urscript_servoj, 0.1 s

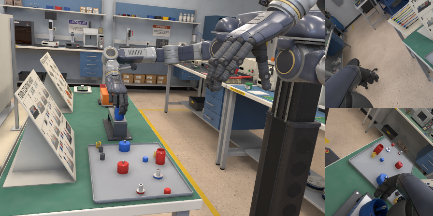R joints 59 79 -89 64 117 -90 -97, 478 -318 976, 0 0 -100, -18 98 0, 47, tips 15 16 124, 24 78 125, 6 78 126, -10 40 66, -21 39 59. L joints 94 89 -45 112 95 -97 18, 361 380 1226, 0 0 -100, -100 0 0, 96, tips 15 12 123, 21 -106 124, 4 -106 125, -13 -107 122, -28 -104 102. Torso joints 638. Base. Camera 663 867 1314, -29 -92 -26, -96 28 8
servoj([1.0311, 1.3813, -1.5600, 1.1108, 2.0425, -1.5697, -1.6907]) # right
rq_move(131) # right
set_thumb([0.015, 0.016, 0.124]) # right
set_index([0.024, 0.078, 0.125]) # right
set_middle([0.006, 0.078, 0.126]) # right
set_ring([-0.010, 0.040, 0.066]) # right
set_little([-0.021, 0.039, 0.059]) # right
servoj([1.6379, 1.5558, -0.7831, 1.9482, 1.6514, -1.6941, 0.3170]) # left
rq_move(0) # left
set_thumb([0.015, 0.012, 0.123]) # left
set_index([0.021, -0.106, 0.124]) # left
set_middle([0.004, -0.106, 0.125]) # left
set_ring([-0.013, -0.107, 0.122]) # left
set_little([-0.028, -0.104, 0.102]) # left
set_torso([0.638])
set_base([0.000, 0.000, 0.0000])

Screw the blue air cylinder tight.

servoj([1.0298, 1.3823, -1.5616, 1.1107, 2.0411, -1.5671, -1.6866]) # right
rq_move(135) # right
set_thumb([0.015, 0.017, 0.124]) # right
set_index([0.024, 0.076, 0.125]) # right
set_middle([0.006, 0.076, 0.126]) # right
servoj([1.6368, 1.5558, -0.7842, 1.9475, 1.6506, -1.6936, 0.3170]) # left
set_base([0.000, 0.000, 0.0001])
